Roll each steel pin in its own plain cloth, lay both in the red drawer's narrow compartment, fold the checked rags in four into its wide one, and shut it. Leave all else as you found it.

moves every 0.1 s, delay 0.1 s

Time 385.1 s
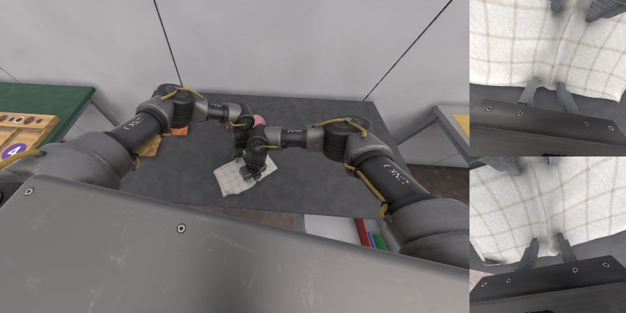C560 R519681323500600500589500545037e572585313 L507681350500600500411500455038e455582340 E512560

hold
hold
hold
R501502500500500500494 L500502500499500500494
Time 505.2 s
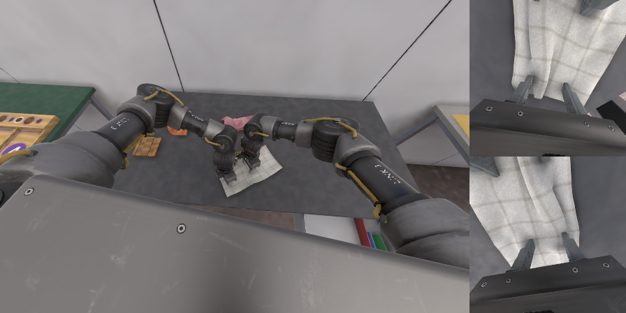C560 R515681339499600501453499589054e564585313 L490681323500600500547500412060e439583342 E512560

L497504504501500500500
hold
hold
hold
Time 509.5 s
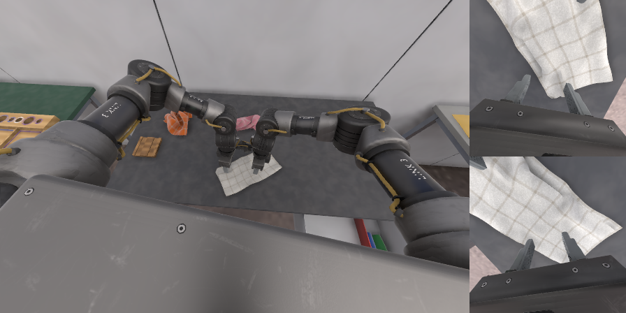C560 R526672334500600500530500595055e578578314 L492672338500600500470500405067e442568345 E512560

R501502492500519500500e502499500 L511501510500520500500
R501502492500519500500 L512502509500519500495
R501503491500519500500 L515502509501519500500
R501503492500520500500e503504498 L518503509501519500500
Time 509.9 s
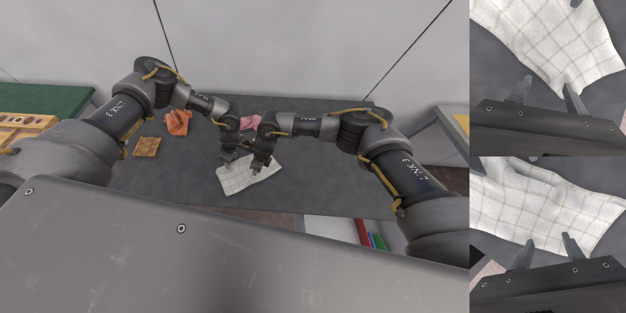C560 R526672331499600500554500584055e579579314 L496672342500600499446500416062e447567345 E512560

R501504491500520500500e503504498 L520504509500520500500
R500504491500519500500e502504498 L520504509500519500495
R500505490499519500500e502504498 L522504508500519499500
R500505490500518500500e500500500 L522504508500518499500
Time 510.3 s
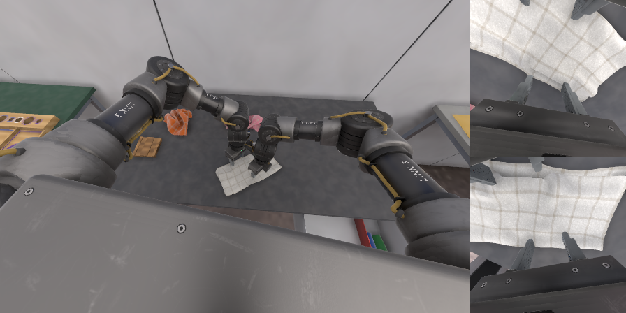C560 R526674327500600500574500567055e580581313 L504674345500600500426500433057e456567343 E512560

R500504493500512500500e500498501 L515503505500512500500e511509495
Le497517497
Le487524497
Le488522497
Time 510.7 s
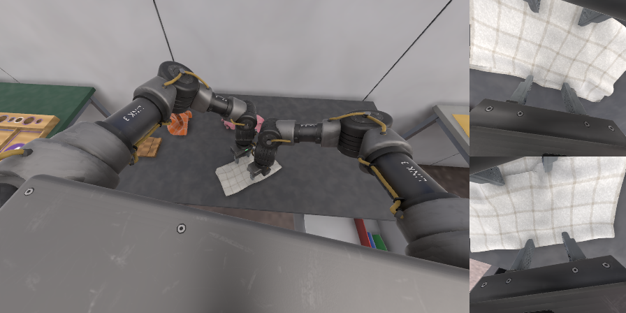C560 R526675325499600500583500556055e580580313 L509674347500600499417500444057e457572342 E512560

L499501500e489523495
R500501498500503500500 L503502501500503500497e496519495
R501503494500510500500 L512503504500510500497e509512494
R500504492500513500500 L518504505501513500500
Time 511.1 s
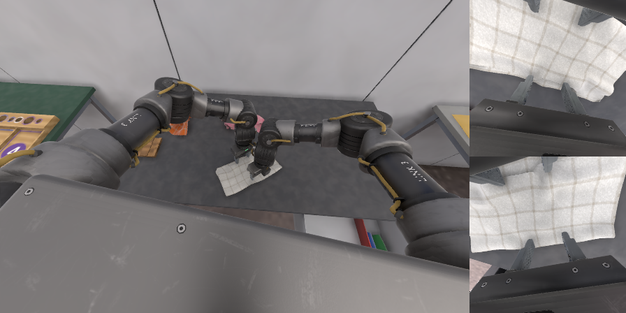C560 R526675325500600500584500554055e580581313 L509675348500600499416500446057e456579340 E512560

R500503495500509500500 L514503503501509500500
hold
R500500500
hold
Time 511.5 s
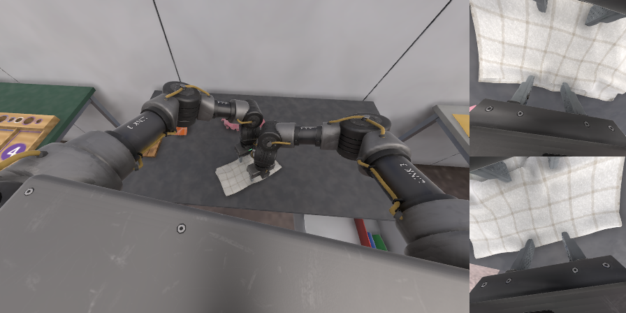C560 R526676323499600500590500544055e580582312 L513676349500600500411500455054e460579339 E512560

hold
hold
R498505498 L498505498
R496510496 L496510496
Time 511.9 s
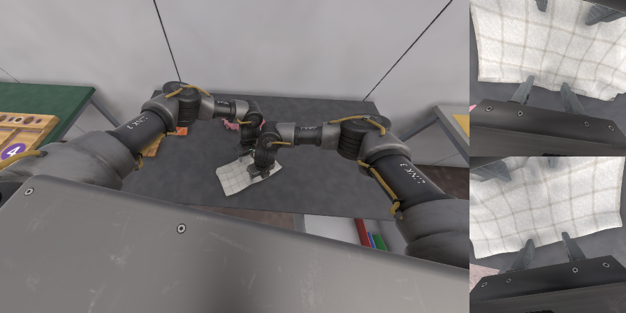C560 R526676323500600500589500545055e580583312 L514676349500600500411500455054e460580339 E512560

R496509496 L496509496
hold
hold
hold
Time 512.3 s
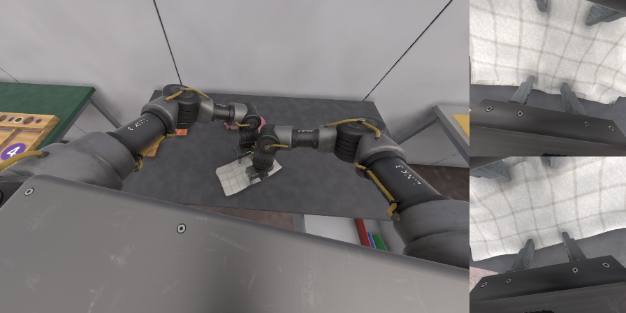C560 R525679322500600500589500545055e580584312 L513679348500600500411500455054e460581338 E512560

hold
R500502500 L500502500
R499505500 L499505500
R500506499 L500507500
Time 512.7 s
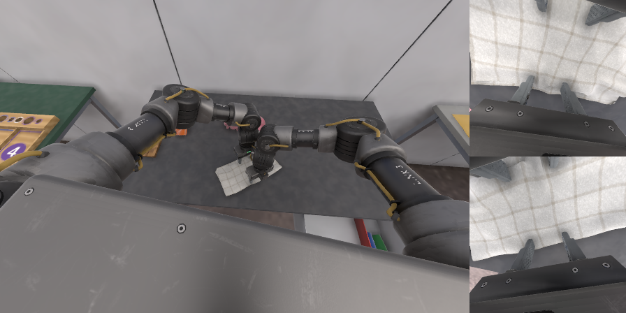C560 R525679322500600500589500545055e579585311 L513679348500600500411500455054e459582338 E512560

R500505499 L500506500
hold
R500502500
hold
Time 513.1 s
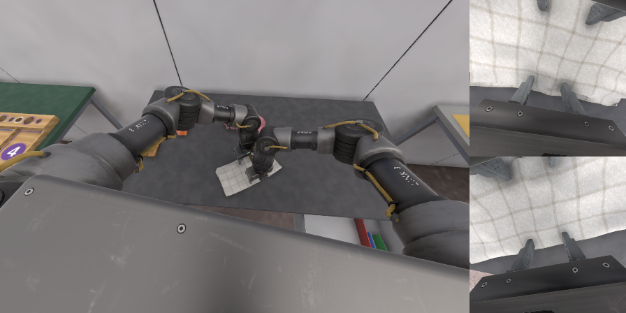C560 R525681322500600500589500545055e579586311 L512681348500600500411500455054e460582338 E512560

hold
R500501500500500500493 L500502499500500500494
hold
hold
L500502500
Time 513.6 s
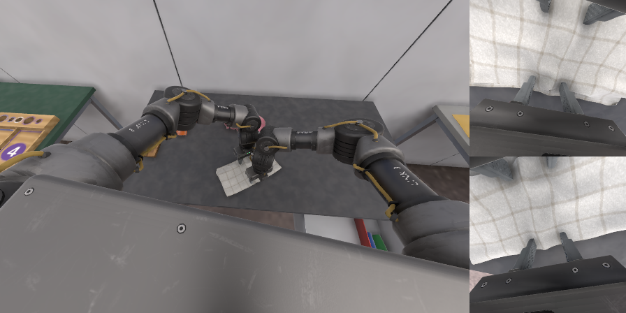C560 R525681322500600500589500545048e579586311 L512680348500600500411500455048e460582338 E512560

R500501500499500500495 L500502500500500499495
hold
hold
hold
